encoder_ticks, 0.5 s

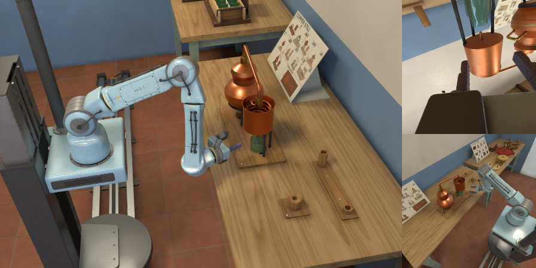R joints 4 63 -27 120 6 -128 -116, 607 -101 112, 91 41 -6, -41 91 0, 72. Torso joints 490. Base. Camera 327 -1340 1176, 9 78 -62, 99 -16 -6
2097,2764,1743,3411,2111,590,726,72,490,0,0,2048

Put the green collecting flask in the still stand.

2101,2763,1743,3412,2109,586,727,72,490,0,0,2048
